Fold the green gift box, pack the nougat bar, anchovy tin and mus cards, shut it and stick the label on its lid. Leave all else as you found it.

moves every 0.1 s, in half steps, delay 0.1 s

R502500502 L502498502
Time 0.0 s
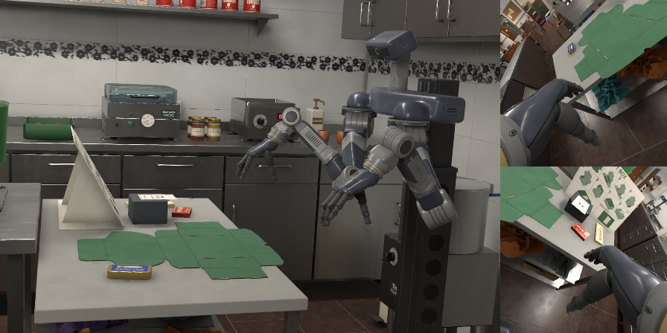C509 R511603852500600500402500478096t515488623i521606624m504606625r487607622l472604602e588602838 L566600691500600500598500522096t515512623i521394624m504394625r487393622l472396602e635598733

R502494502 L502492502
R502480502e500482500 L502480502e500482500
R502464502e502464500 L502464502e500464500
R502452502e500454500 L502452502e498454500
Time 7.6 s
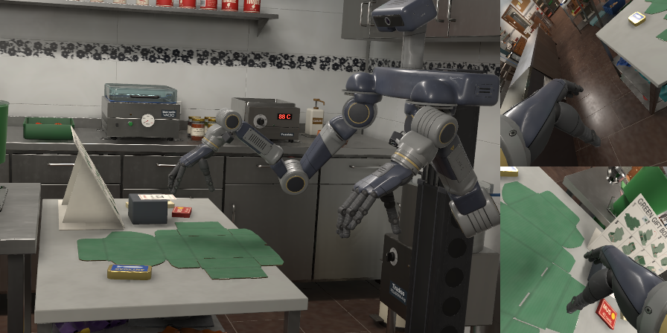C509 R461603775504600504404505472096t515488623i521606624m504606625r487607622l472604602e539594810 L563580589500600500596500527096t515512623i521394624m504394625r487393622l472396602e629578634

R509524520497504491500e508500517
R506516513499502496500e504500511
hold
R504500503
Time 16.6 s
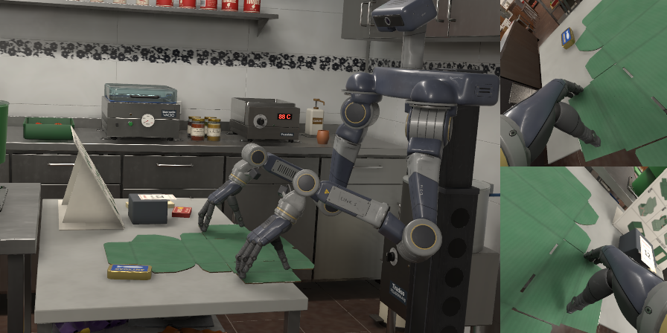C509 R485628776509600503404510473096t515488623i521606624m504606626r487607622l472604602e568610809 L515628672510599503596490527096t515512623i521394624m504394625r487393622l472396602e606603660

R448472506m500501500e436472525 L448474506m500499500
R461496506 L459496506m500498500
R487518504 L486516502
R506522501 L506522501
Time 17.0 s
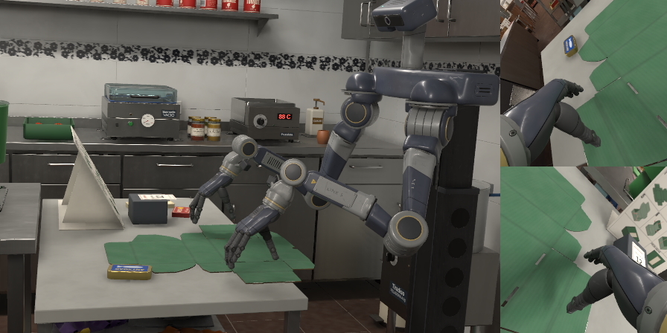C509 R477624777510599503404511473096t515488623i521606624m504606626r487607622l472604602e559606812 L507624672511599503596489527096t515512623i521394624m504394625r487393622l472396602e596598656

R514520502 L514520502
R518514505 L519516505
R521508505 L521510505
R520504503 L518502505
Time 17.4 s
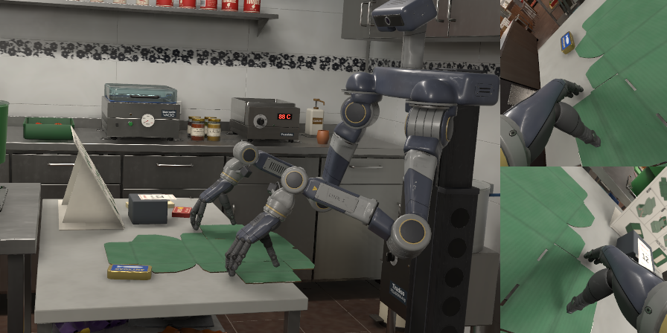C509 R479628777510599503404510473096t515488623i521606624m504606626r487607622l472604602e564608811 L509628673510599503596489527096t515512623i521394624m504394626r487393622l472396602e601601659

R514500500 L516498500e510502498
R514498498 L517498496
R517500494 L517500494
R515504494 L515504494
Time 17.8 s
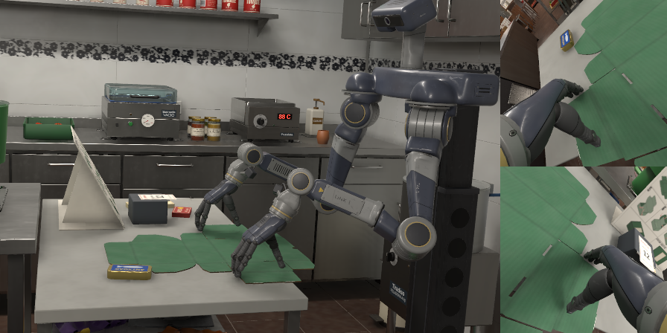C509 R482629777510599503404510473096t515488623i521606624m504606626r487607622l472604602e566609810 L512629673510599503596489527096t515512623i521394624m504394626r487393622l472396602e603602659

R513506494 L513506494
hold
Rm501499500 L504502499
R502502498500498498500 Lm499501500
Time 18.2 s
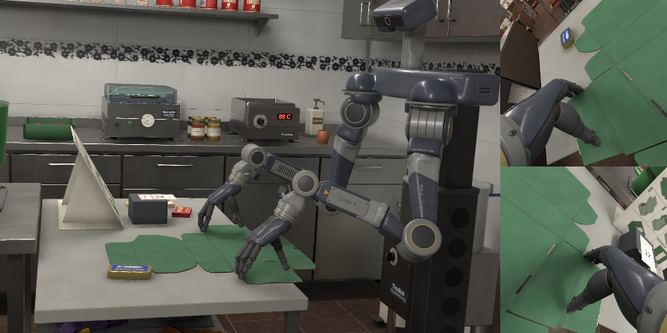C509 R484629776509600503404510473096t515488623i521606624m503607625r487607622l472604602e569610809 L514629672510599503596490527096t515512623i521394624m504393625r487393622l472396602e606603660

Lm499502500
hold
R509502497 L509502497
R513502496 L513502496
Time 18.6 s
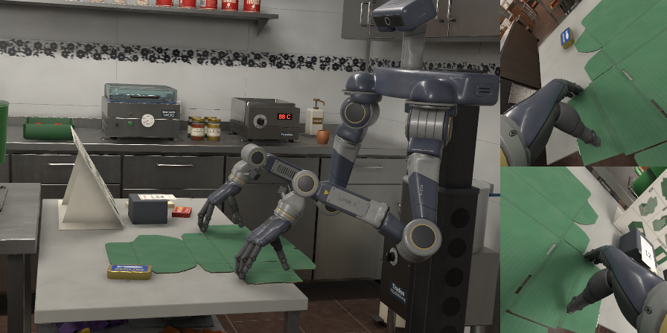C509 R484629776509600503404510473096t515488623i521606624m504607625r487607622l472604602e568610809 L514629672510599503596490527096t515512623i521394624m504393625r487393622l472396602e606603660

R510502498m501498500 L510502498
R506500499 L504498499
R500484498 L496478497m499502501
R499466494498498500500i500499500 L487456494504498499500
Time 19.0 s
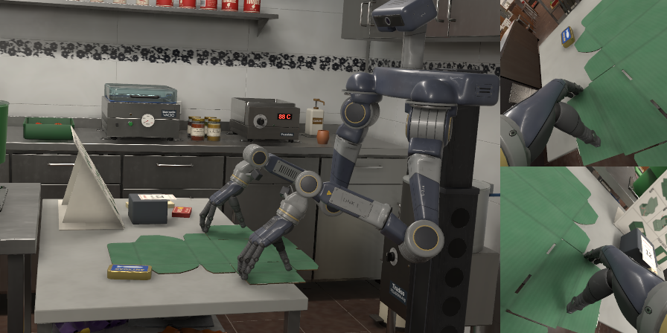C509 R486629775509600503404510472096t515488623i521606624m504607625r487607622l472604602e570610809 L516629671510599503596490527096t515512623i521394624m504393625r487393622l472396602e607604661

R524466473498484502500 L474454482523492497500
R554476451497466504500m499501500 L468464473541484496500m501499500
R566484437495458505500i500501500 L462468470549480495500
R564488435495458505500 L460470472551480498500e465472475
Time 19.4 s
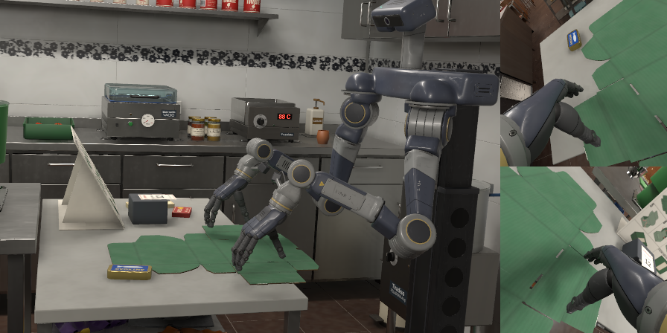C509 R493623768507600503410507457096t515488623i521605624m504606625r487607622l472604602e572611807 L509620668511596525593481532096t515512623i521394624m504394626r487393622l472396602e598598654

R560494434495460505500 L455476477551480498500
R557500432495460505500 L452480481551480496500
R553508427495460505500 L449486488551480496500
R550514425495460505500 L449492492551480498500
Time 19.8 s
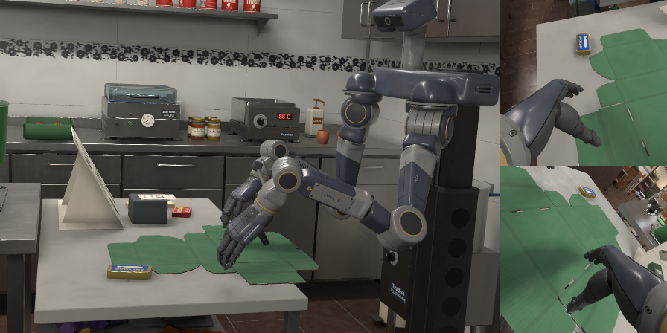C509 R504622754503600501425503434096t515488623i521606624m504606625r487607622l472604602e577612805 L500615664509582557587466535096t515512623i521394624m504394626r487393622l472396602e592593651

R542524423495458505500 L452498499551480498500
R533532426495462505500 L453502505551480496500
R519532456495478507500 L454508511551480496500
R510530489494492511500 L459512516547480497500
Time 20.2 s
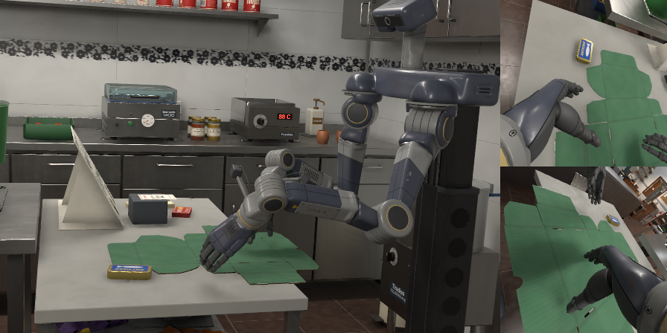C509 R513627737499600498449498414096t515488623i521606624m504606625r487607622l472604602e579612804 L489613665500553585581450531096t515512623i521394624m504394626r487393622l472396602e584590652

R508520503491498523500 L478508511527488498500
R512508504488500537500 L495502505508496499500
R512508504488502543500e641476434
R509510505488502541500e626466442 L501500508500500500500
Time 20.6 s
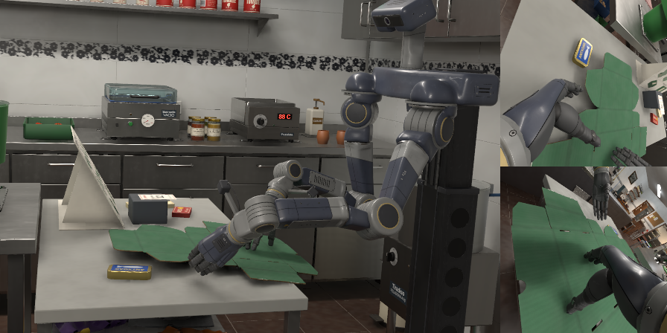C509 R514631735482598492454484413096t515487623i521606624m503606625r487607622l472604602e597612797 L482614667493532594578443525096t515512623i521394624m504394626r487393622l472396602e580590655

R505508507494502527500m501500501 L488500541506508501500
R501506506499500510500 L474502577512518504500
Rt502501501 L468502594514522504500
R497504504501500496500t502501501 L470504591514520504500
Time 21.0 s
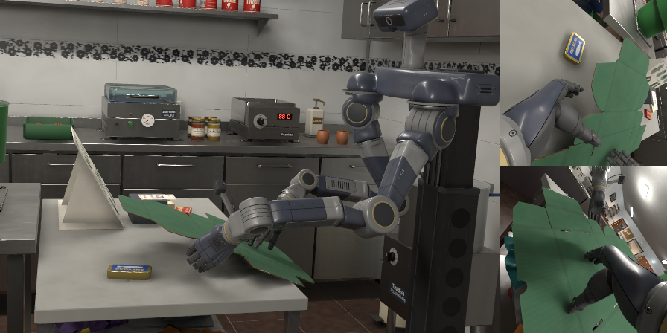C509 R515631735462592487458470414096t514487623i521606624m504607625r487607622l472604602e614607790 L480614675499527596580443517096t515512623i521394624m504394626r487393622l472396602e576589657

R496502501504500484500t502502501m500499500 L483502556508512503500
R492502499506500471500
R490504499510500463500 L500496502
R492508501514500462500
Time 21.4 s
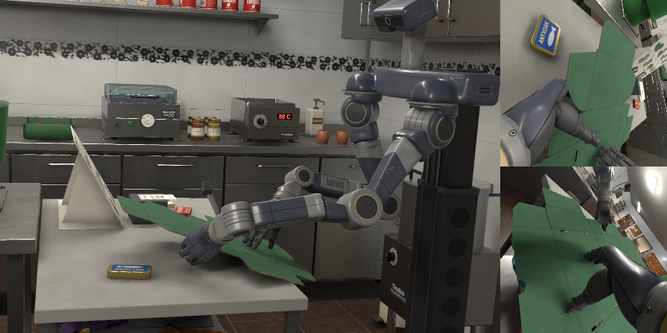C509 R515631735472595489456477413096t515487623i521606624m504606625r487607622l472604602e605610793 L476615688508521597582443506096t515512623i521394624m504394626r487393622l472396602e569586662

R492508501523498465500
R490508500532490474500m500499501
R485510504529470494500t500501500
R481512507523450511500t499499500
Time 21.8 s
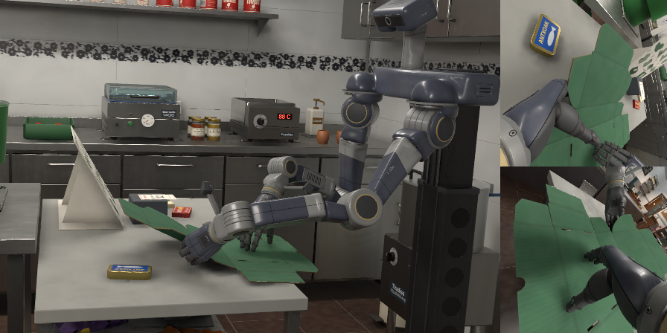C509 R513630735493600502457499410096t516489623i521606624m504607624r487607622l472604602e577612805 L476615688507521597582443506096t515512623i520394624m504394626r487393622l472396602e569586662

R480514509517440523500e460488522 L502496500500502502500
R482518509510438530500e485492522 L502498500
R480524509499434534500m500503501 Li501501501
R479528507491434531500m501504501
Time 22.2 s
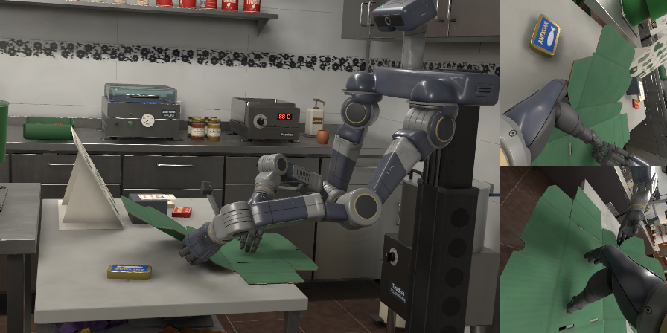C509 R508630736473596504496503400096t515488623i520607624m503603625r487607622l472604602e569610809 L476615688508521597582443505096t515512623i520393624m504394626r487393622l472396602e569586662

R487524504495458519500m501506501
R493520503503484507500i503497501m502505500 Li501501501
Rt499505502
Rt498506502 Li501501500
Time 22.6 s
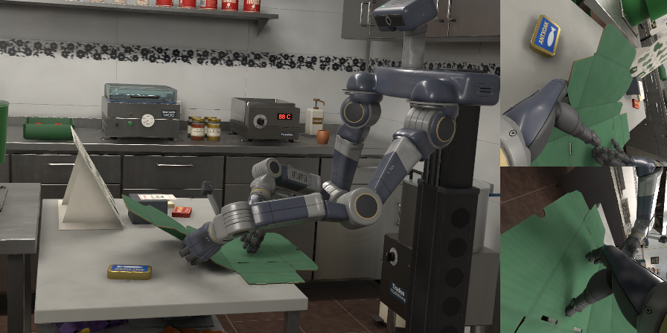C509 R505631736458590487526499404096t516483621i517608623m503607626r487607622l472604602e572610811 L476614688508521597582444505096t515512623i521395624m504394626r487393622l472396602e569586662

Rt498507502i505496502 L500500502501500504500i501500500
Rt498508503i505495503m501500500 L508500503517496523500e521526505
Rt499509503i506494503 L516498502532494541500e534540515
R500520502502498502500t499510503m501499500 L530482502532504545500
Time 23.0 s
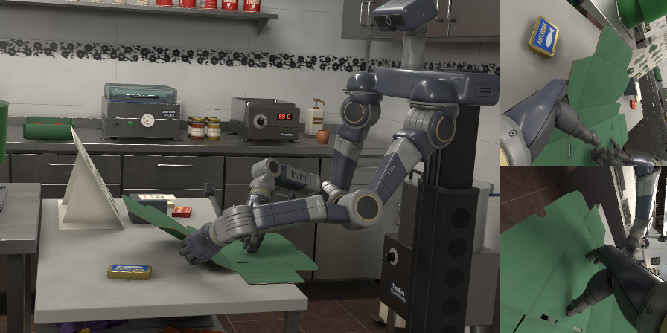C509 R505631736458590487527499404096t515484622i517608623m504608626r487607622l472604602e571610811 L477614688504513599588453502096t515512623i521393624m504394626r487393622l472396602e573591664

R501520504501498508500t500510503i507494503 L540464504520516543500
R503522505499498518500m500499500 L550458505504524541500
R503522505496496524500t501511504i507493503m500499500 L556458506492528539500
R505522505496496528500t502512503i508492503 L561462509482530536500i502503501
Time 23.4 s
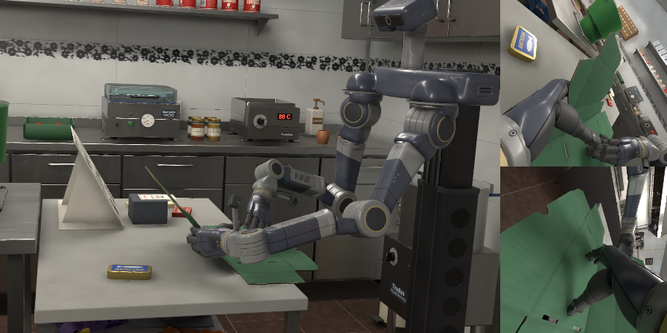C509 R505631736451586485526498404096t513485622i518608623m505608626r487607622l472604602e579612808 L485608688512504599597480489096t515512623i521393623m504394626r487393622l472396602e575593665

R504522503498498528500i508492503 L565470510477528533500
R504520503498498528500t504510504i508491504m500499500 L573476513476524525500i502504501
R504522503498500528500i509490504 L577482516474518514500
R504522503500500524500t505506502 L578492520470510512500
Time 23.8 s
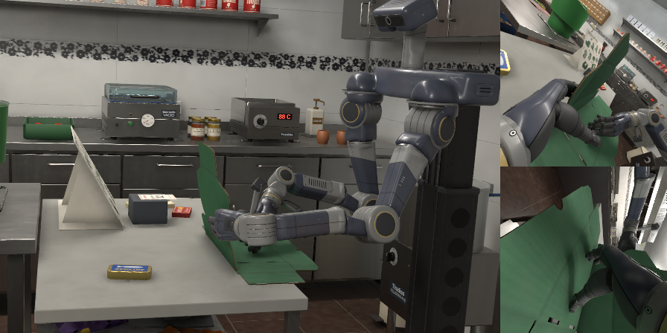C509 R505631736432570478528497404096t512491623i519608623m504607626r487607622l472604602e603610787 L502601691529527592595500469096t515512623i522394624m504394626r487393622l472396602e584598664

R504522503501500520500t506505502i509490504 L580500522466502513500i500505501e568538516
R499522504504500511500t506503501i510490504 L577510524466500511500i500506502e567536522
Rt507502501 L571520523470502510500i499506502
Rt507502501 L562528521476502509500i499506502m500502500
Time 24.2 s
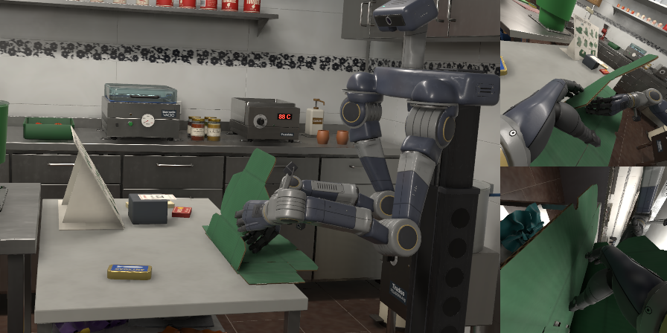C509 R505631736424561476528497404096t512491624i519607624m504607626r487607622l472604602e608608783 L517603694528549583595500468096t515512623i522397624m504392625r487393622l472396602e595604668

Rt507501501i511489504 L540526514483500506500i499506501
Rt508500500 L474486496496498499500i500496499m500502500
R497520504509502495500t508499500 L409448476509496495500i500493498r500502501
R495518503513500482500t508500500i511490503 L379456468513496496500i500491498
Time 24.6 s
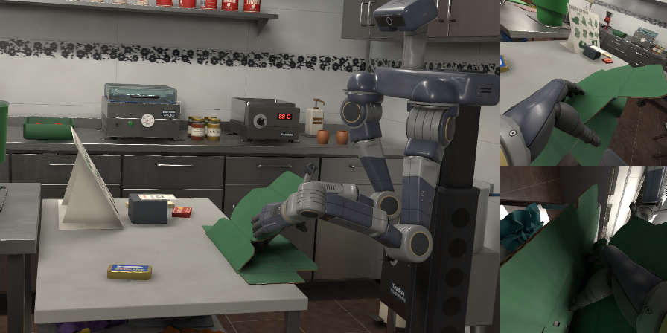C509 R505631735424561476528497404096t514490624i519605624m504607626r487607622l472604602e608609783 L520604696525559577595500469096t515512623i521400626m504394625r488393621l472396602e595604667

R491516505518500464500t508500500i511490503 L381484470510498498500
R491518507521500457500 L396512466i499498499m500499500
R494522511521500457500t507501500i510493502 L416540455498498502500
R494522511520500459500t506501501e371490594 L431556445493498503500
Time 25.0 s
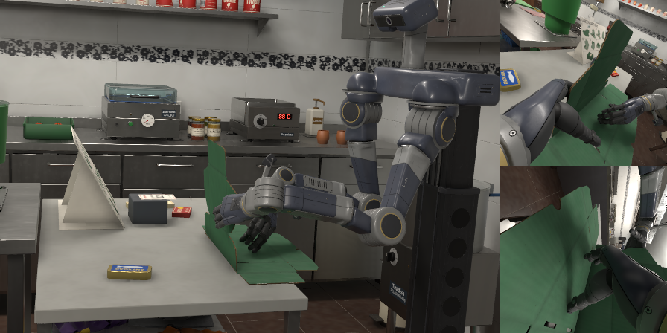C509 R505631735438576479528496404096t515488623i521603625m504607626r487607622l472604602e593613797 L499601689526553581595500469096t515512623i521393624m504394625r487393622l472396602e581595661

R493522507521500453500t506501500i511493502e369476561 L463548438485494504500i500498500
R491522505522498447500t508500500i511493502 L500530431473486506500
R491522507522498445500t510500500 L528528435464482509500i501498499e556526478
R493524507522496445500i509494502 L542538450462482508500
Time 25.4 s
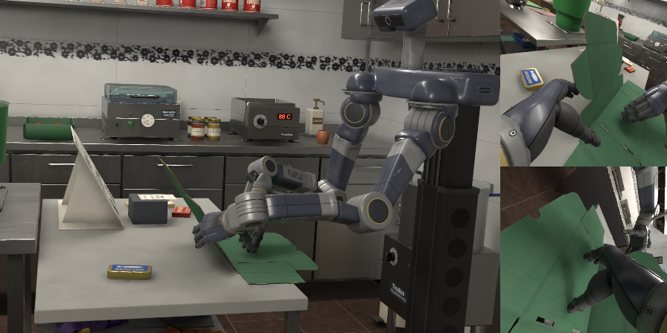C509 R504631735467594488527497404096t514488623i522604625m504607626r487607622l472604602e565608812 L490611675521563575597499474096t515512623i520395624m504393625r487393622l472396602e575588657

R497524508516496458500 L546554475463484507500
Rt507501500i505496501 L549564497465484507500
Ri502497501m500499501 L535544521479490505500
R507524509i500498500 L516514539496496501500
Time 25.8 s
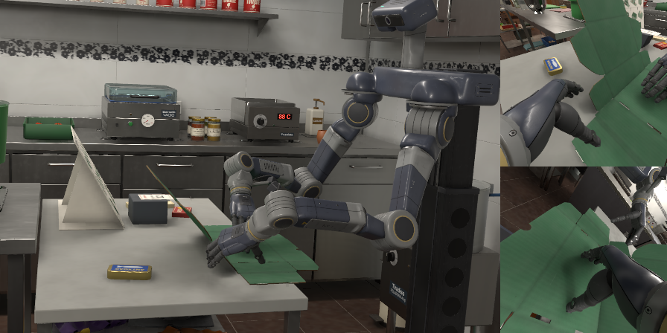C509 R503631735494600496527498404096t516488623i529602625m504607625r487607622l472604602e548601812 L499623667508582556599499488096t515512623i521395624m504393625r487393622l472396602e592599659

Rt504500500i499499500 L522490544500500500500
Rt503500500i498499500m501498501 L545472539496500499500
Ri497501500 L558468543490498500500i500501501
Ri497502499 L556474555486496502500i500502501
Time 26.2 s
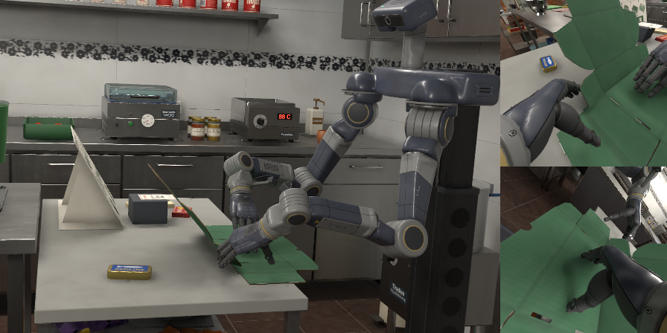C509 R503631735494600496528498404096t516488623i528602626m503607624r487607622l472604602e548601812 L506623675505584554599500490096t515512623i521393624m504393625r487393622l472396602e599604665

Rt503501500i497502499m503498502 L542484569480492501500
Rt504502500i496502499 L529492577474486500500
Ri496503499m504497502 L516500585472482498500i501501500
Rt502503501i497503499 L503508587470480498500
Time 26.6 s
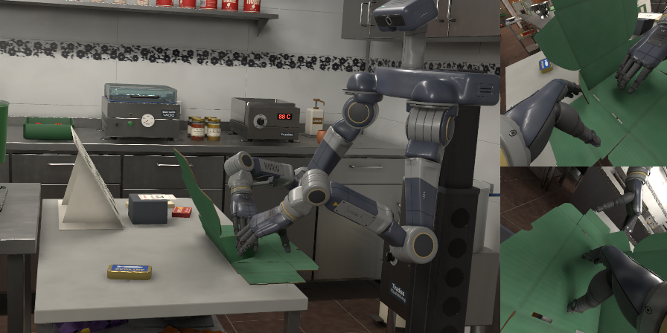C509 R503631735494600496528498404096t515489622i525602625m502608625r487607622l472604602e548601812 L515619688501592540600500498096t515512623i520394624m504393625r487393622l472396602e607610677

Rt501503501i497504498m504496502 L488518579474484500500
Rt501504501i497503498m505495502 L472526567478488501500
Rt504505501 L460532549482492497500e459492476
Rt504504501i498504498m505494502 L455532532486494498500e452488471
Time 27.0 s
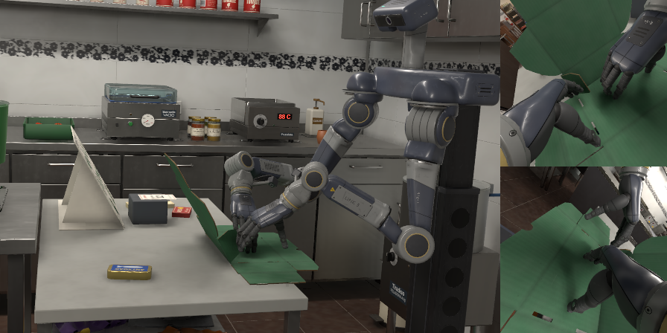C509 R503631735493600496527498404096t515489623i521604625m502609625r487607622l472604602e548601812 L513623704497598521599500511096t515512623i521396624m504393625r487393622l472396602e607611682

Rt504502500m505493502 L465524517490496499500i501501500
Ri500505497m504492502 L487510506496500499500i501502500
L522488485506506501500i500499500
Ri501506497m504492502 L556470462514510502500
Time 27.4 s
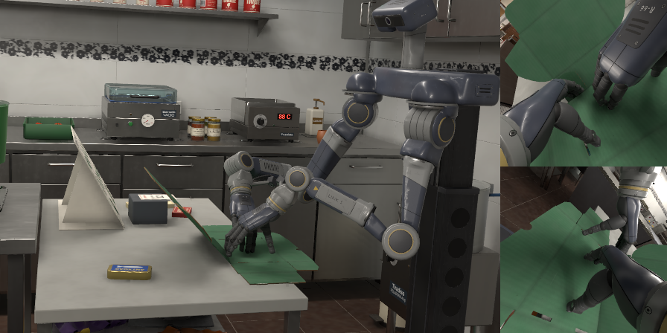C509 R503631735493600496527498404096t516489622i520603625m504609625r487607622l472604602e548601812 L506628709498599514599500514096t515512623i522397624m504394625r487393622l472396602e599609678

Ri501506497m504491502 L559464432520516501500
Ri501507497m504490503 L538470409524524500500i499499500
Ri501503499 L517480426518520501500
Ri501501500 L505492466508508501500
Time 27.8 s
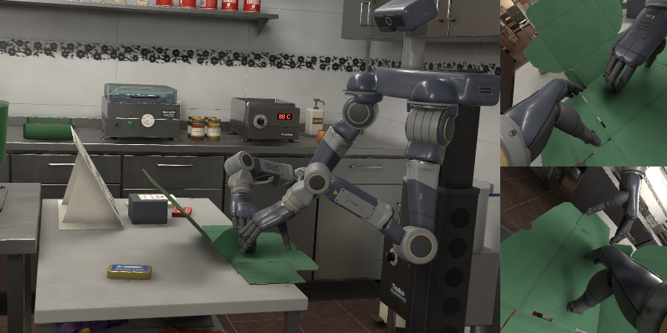C509 R503631735493600496527498404096t515489622i520606624m505608625r487607622l472604602e548601812 L517621696500596527600500502096t515512623i521394624m504393625r487393622l472396602e609611681

Rm502490502
Rm502490502
Ri500499500m501490502
hold
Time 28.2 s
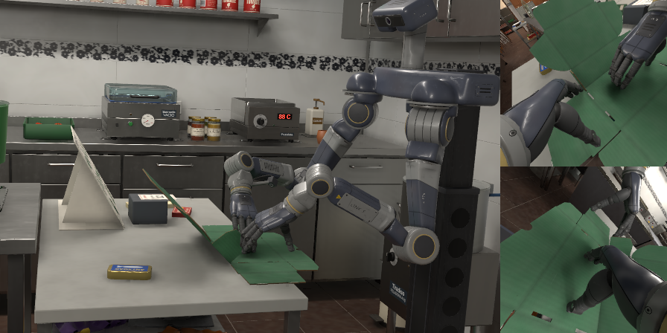C509 R503631735493600496527498404096t516489622i521606624m505608625r487607622l472604602e548601812 L517620691500595531600500498096t515512623i521394624m504393625r487393622l472396602e609611680

Rm501490503
L500500502
Rm501490503
Rm501489503
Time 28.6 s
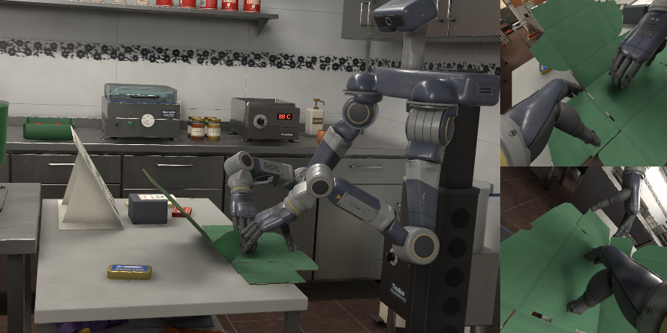C509 R503631735493600496528498404096t516489622i521605624m505607625r487607622l472604602e548601812 L517620692500595531600500498096t515512623i521394624m504393625r487393622l472396602e609611680

hold
hold
hold
hold
hold
Rm501489502
Rm501488502
hold
hold
hold
hold
hold
hold
hold
hold
hold
hold
hold
Rm502488503
hold
hold
hold
Rm502487502
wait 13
Rm501487503 Le496502512
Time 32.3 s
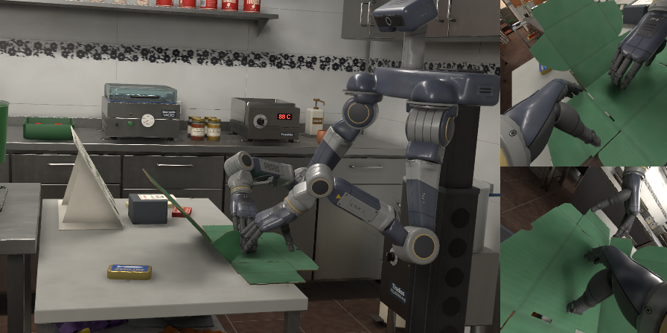C509 R503631735494600496528497404096t515488622i521605624m504607625r487607622l472604602e548601812 L517620692500595531600500498096t515512623i521394624m504393625r487393622l472396602e609611680

Le492504523
L500500502e492504525
Le492502525
Le492502523
